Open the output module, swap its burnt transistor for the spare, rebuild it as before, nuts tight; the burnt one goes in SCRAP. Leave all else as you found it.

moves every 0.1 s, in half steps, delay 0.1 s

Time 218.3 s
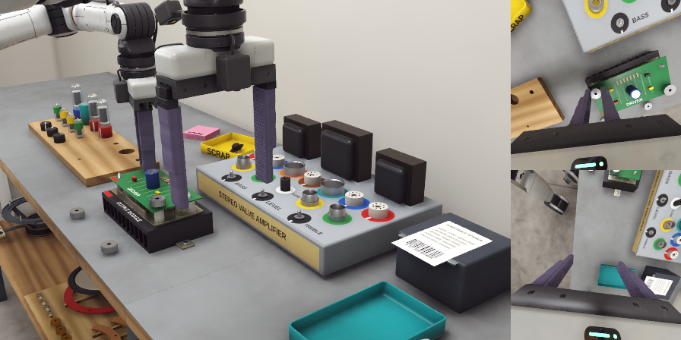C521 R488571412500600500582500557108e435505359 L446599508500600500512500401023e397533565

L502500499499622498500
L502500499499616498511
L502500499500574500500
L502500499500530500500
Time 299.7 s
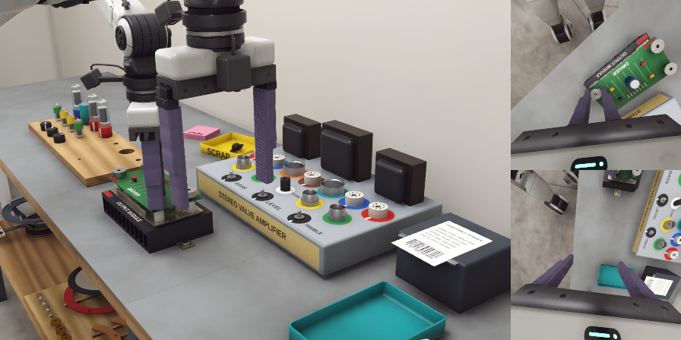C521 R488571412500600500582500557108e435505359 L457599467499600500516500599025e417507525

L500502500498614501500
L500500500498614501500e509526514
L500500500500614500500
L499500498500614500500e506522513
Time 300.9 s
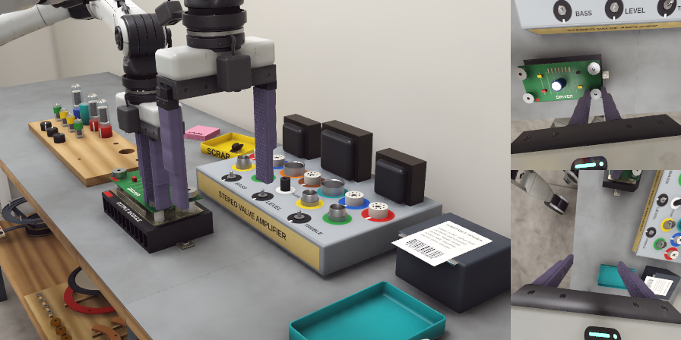C521 R488571412500600500582500557108e435505359 L456599467499600500544501410025e421521532

L501502502500612500500
L500502500500612500500e504516502
L500500500500608500509
L500500500500570500500
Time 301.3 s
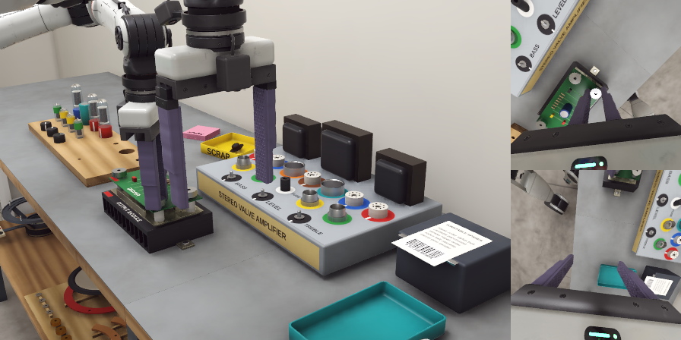C521 R488571412500600500582500557108e435505359 L456599467499600501464500407025e421525532

hold
hold
hold
hold
L500482500500458500500e494480499
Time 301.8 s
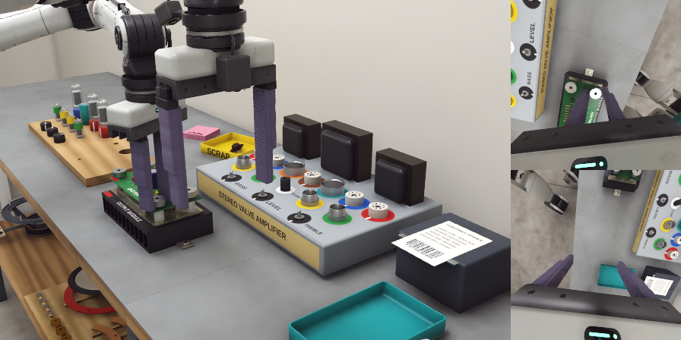C521 R488571412500600500582500557108e435505359 L456599467499600501446500416034e421525532

L501464502500414500500e490466499
L503460501500398500500e491466496
L507466503500396500500e491470496
L515474509500396500500e492474495
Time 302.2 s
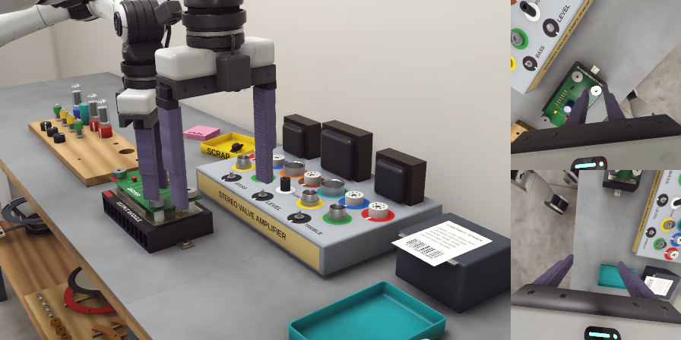C521 R488571412500600500582500557108e435505359 L457592467499600500503500400034e419518532

L523482514500398500500e493480497
L528492518500398500500e494484499
L531498523500396500500e498488497
L533502522502396499500e499490494
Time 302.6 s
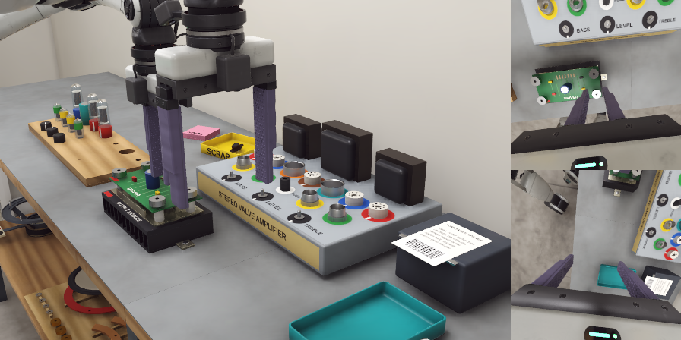C521 R488571412500600500582500557108e435505359 L462589470499600499573500431034e418515531

L531504519502398499500e499492491
L524510516500398500500e500492493
L517514513500398500500e500492493
L509520506500398500500e500492493
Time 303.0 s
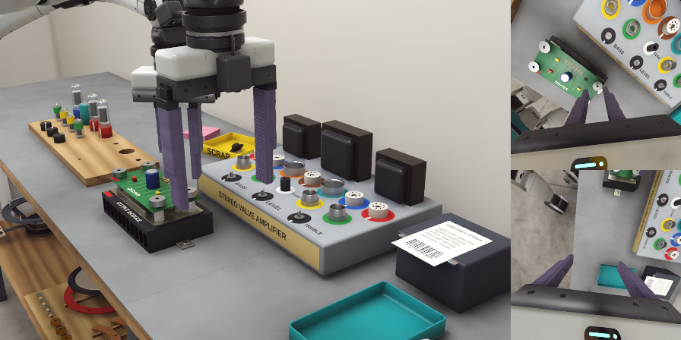C521 R488571412500600500582500557108e435505359 L468590474500600500600500502034e418513530

L503524501500404500500e500494493
L500524500500440500500
L500522500
L500522500500498500500
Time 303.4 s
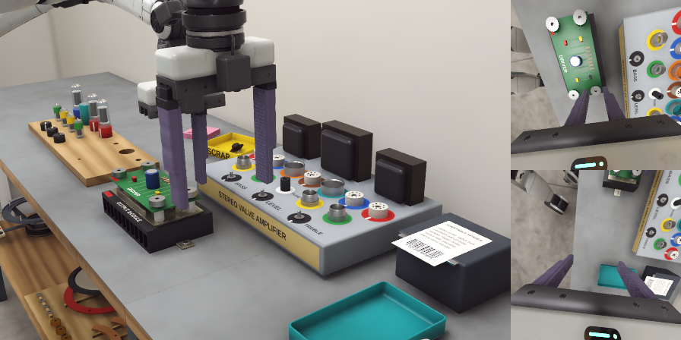C521 R488571412500600500582500557108e435505359 L469595475500600500584500555034e419513529

L500520500500500500466
L500512500
hold
hold
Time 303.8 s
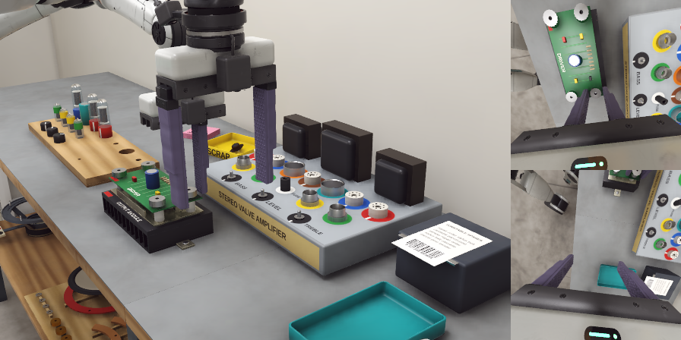C521 R488571412500600500582500557108e435505359 L469599475500600499583500555034e419514529

hold
hold
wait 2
L500500500500546500500
L500500500500590500500e503514508
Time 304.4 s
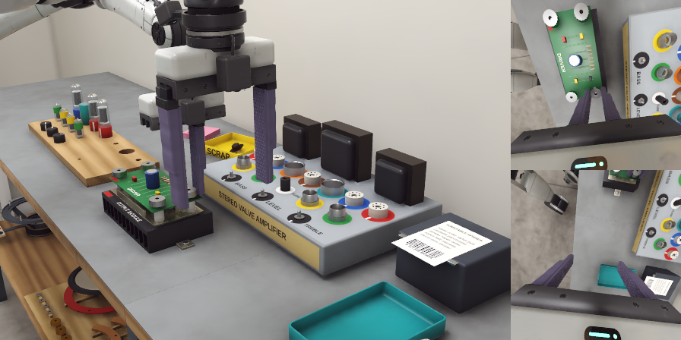C521 R488571412500600500582500557108e435505359 L469599475500600500586500552025e419515529

L500500500499606498500
L501500502499608498500e503514508
L500500500500614500500
L502500499502612499500
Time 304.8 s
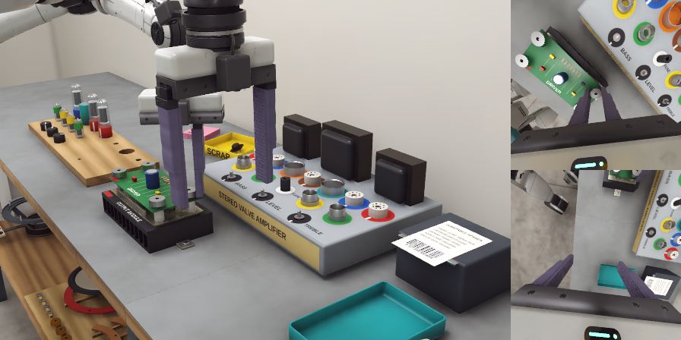C521 R488571412500600500582500557108e435505359 L469599475500600499597500476025e420519531

L502500499499610498500e503514505
L503500501499610498500
L502500499499612498500
L502500499499612498500e502514503
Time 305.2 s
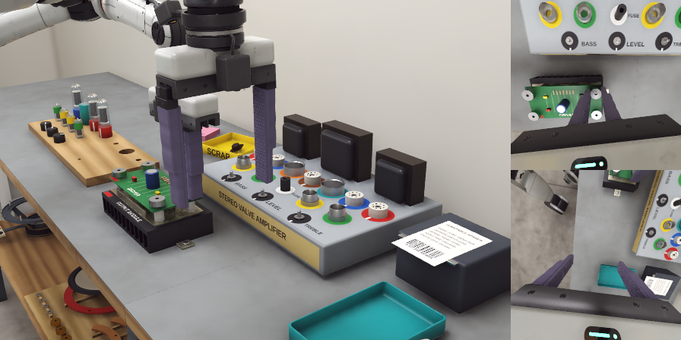C521 R488571412500600500582500557108e435505359 L469599475500600500549500413025e421523532

L499500498499610498500
L499500498500604500510
L499500498500568500500e501504502
hold
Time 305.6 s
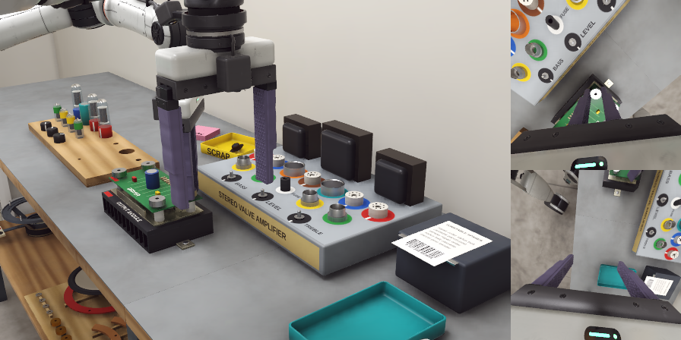C521 R488571412500600500582500557108e435505359 L469599475499600500476499403025e421525533

hold
L500500500500502500500
hold
hold
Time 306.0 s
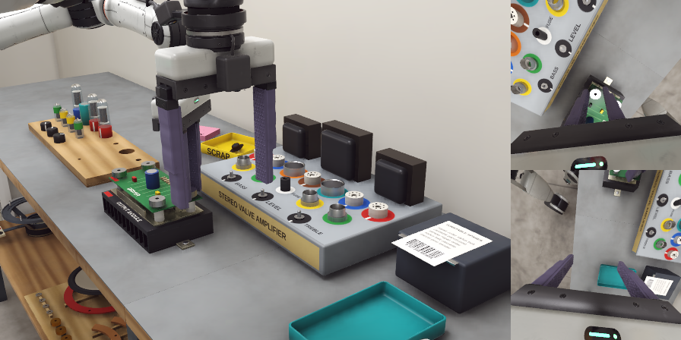C521 R488571412500600500582500557108e435505359 L469599475500600499471499404034e421524533

hold
L498466501
L489434502500500500513
L461432506
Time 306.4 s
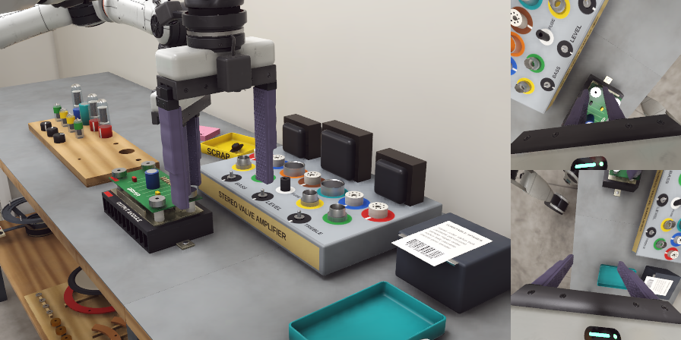C521 R488571412500600500582500557108e435505359 L468591475500600499471499404034e420521533

L429450511500500500526e466466540
L412462515e460468546
L407466514501500502539e459474544
L405468515e460478542
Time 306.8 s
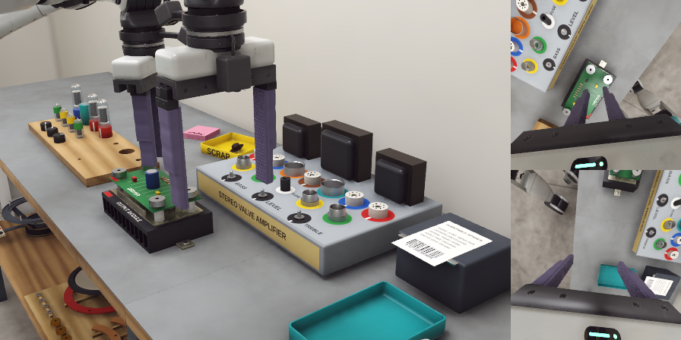C521 R488571412500600500582500557108e435505359 L451582478501600500471500404042e412515543

L407470514499500503540e459480540
L405470515499500503523e458480538
L405468515501500502518e457480534
L404468513e456482532
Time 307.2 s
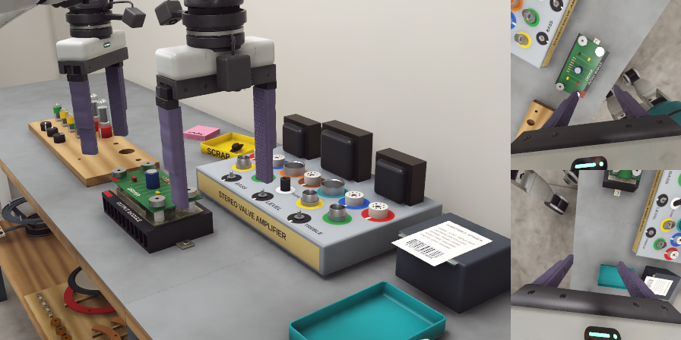C521 R488571412500600500582500557108e435505359 L430575481501600500471500404100e402510551

L411472513e459484528
L446482508
L481494503
hold
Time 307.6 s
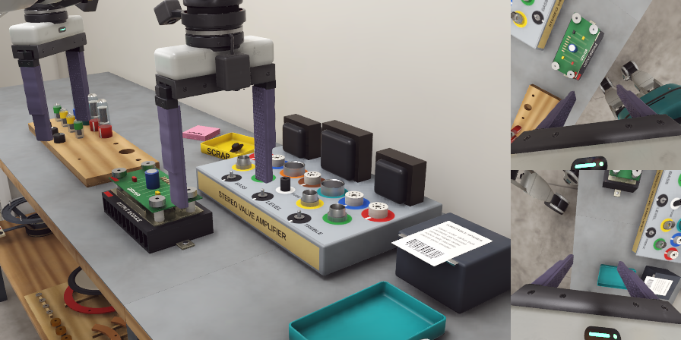C521 R488571412500600500582500557108e435505359 L418571483501600500471500404100e397508555

hold
hold
hold
hold
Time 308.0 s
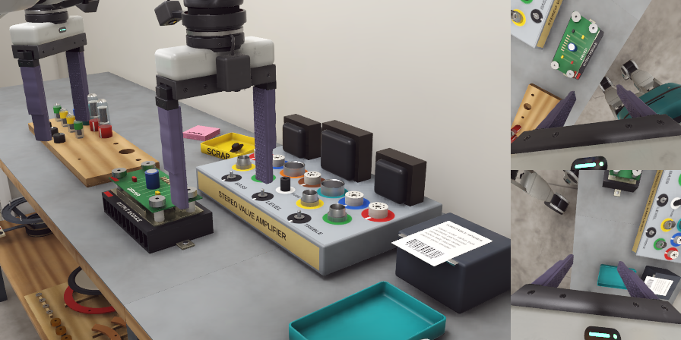C521 R488571412500600500582500557108e435505359 L418571483500600500471500404100e397508555

hold
hold
hold
hold
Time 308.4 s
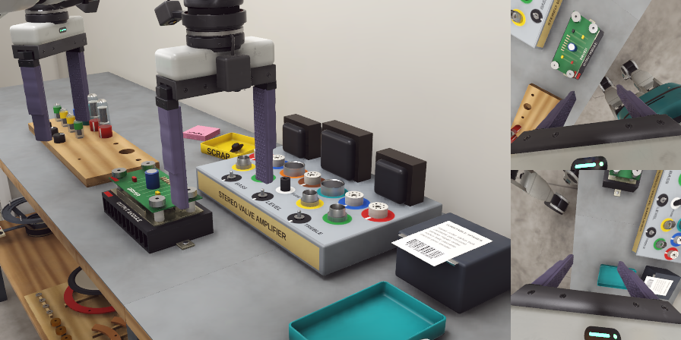C521 R488571412500600500582500557108e435505359 L418571483500600500471500404100e397508555

hold
hold
hold
hold
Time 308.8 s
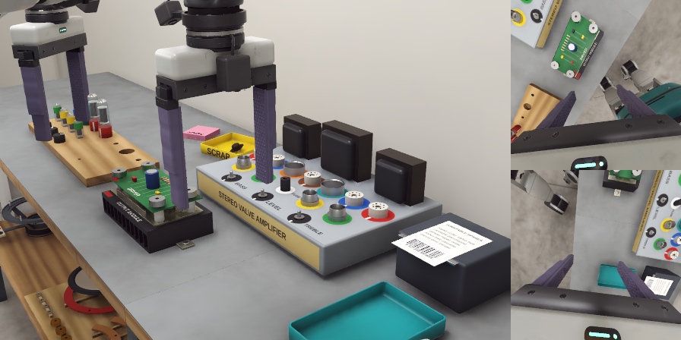C521 R488571412500600500582500557108e435505359 L418571483500600500471500404100e397508555

done
